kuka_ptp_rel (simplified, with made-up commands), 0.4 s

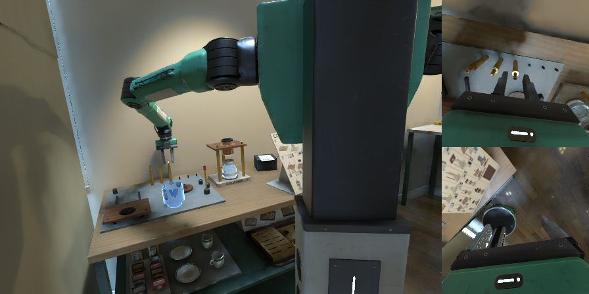R joints 123 69 -107 116 -73 98 -134, 479 -367 472, 0 0 -100, 0 -100 0, 110. L joints 76 67 -102 62 97 -65 25, 573 665 128, 0 1 -100, 51 -86 -1, 34. Torso joints 740. Base. Camera -578 164 461, 96 17 -22, 16 -98 -7

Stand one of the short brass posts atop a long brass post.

L: PTP_REL {A1 -5.37, A2 -3.24, A3 0.84, A4 -4.94, A5 1.66, A6 4.07, A7 -2.10}
